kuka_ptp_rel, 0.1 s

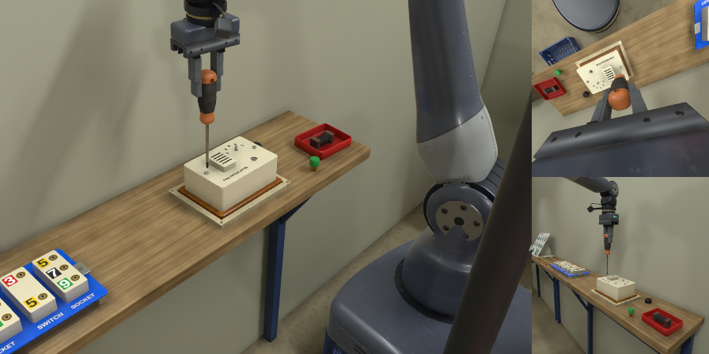R joints -16 29 68 0 82 16, 524 138 263, 1 1 -100, -1 100 1, 31. Torso joints 524. Base. Camera -242 671 720, 61 -55 -57, -64 -76 4

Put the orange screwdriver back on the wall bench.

PTP_REL {A1 0.02, A2 0.03, A3 -0.09, A4 0.00, A5 0.06, A6 -0.02}
GRIP(21.6)
